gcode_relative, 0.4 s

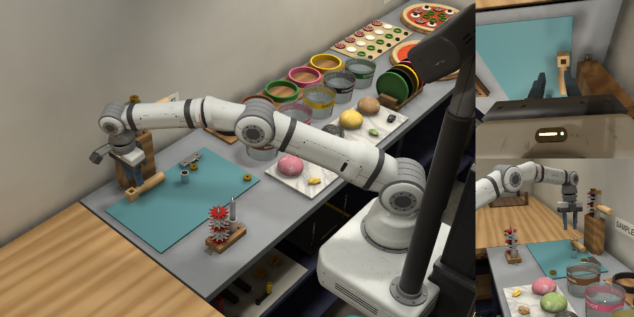R 690 360 100, -2 -14 -99, 100 1 -2, 36. Base. Camera -379 1094 1190, 53 -58 -63, -74 -68 0

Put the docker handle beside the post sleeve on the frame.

G91 G1 X14.9 Y1.9 Z-24.3 A-0.3 B0.0 C0.0 S35.6
